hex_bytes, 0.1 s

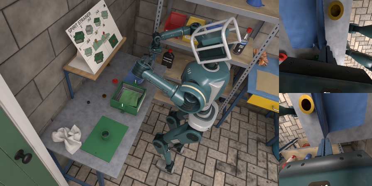R 222 1124 1333, 4 100 -6, -93 6 36, 2. L 143 1133 1115, 5 99 9, 80 1 -59, 2. Base. Camera 1228, 7 76 64, 100 -9 0

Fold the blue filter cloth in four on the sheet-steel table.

8058257EF800800800FFF7F57E87E7800800800FFF800800800
